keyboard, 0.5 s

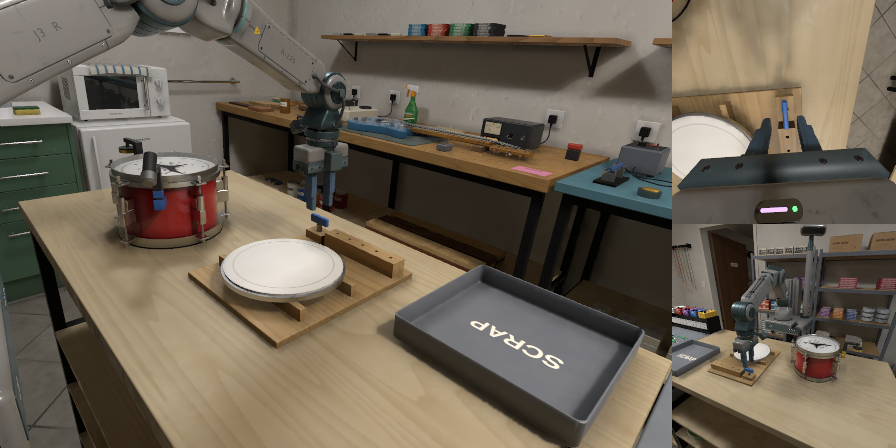R -19 284 827, 0 100 0, 71 0 71, 36. Base. Camera 381, 2 37 93, 100 -6 0

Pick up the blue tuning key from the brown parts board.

> d3 f1 w1
